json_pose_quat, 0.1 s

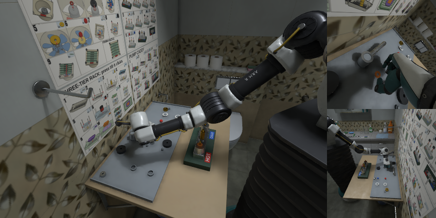R 405 -560 24, 0 0 -100, -51 -86 0, 21, tips 17 22 106, 17 72 107, 7 43 74, -10 40 66, -21 39 59. Base. Camera 575 84 638, -34 -76 -55, -90 42 -3
{"arm": {"position": [0.405, -0.560, 0.024], "rotation": [0.001, -0.965, 0.264, 0.001], "gripper": 0.021, "thumb": [0.017, 0.022, 0.106], "index": [0.017, 0.072, 0.107], "middle": [0.007, 0.043, 0.074], "ring": [-0.010, 0.040, 0.066], "little": [-0.021, 0.039, 0.059]}, "base": [0.000, 0.000, 0.000]}

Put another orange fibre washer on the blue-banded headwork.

{"arm": {"position": [0.406, -0.559, 0.018], "rotation": [0.000, -0.965, 0.263, 0.000], "gripper": 0.020, "index": [0.016, 0.072, 0.107], "middle": [0.007, 0.044, 0.073]}}
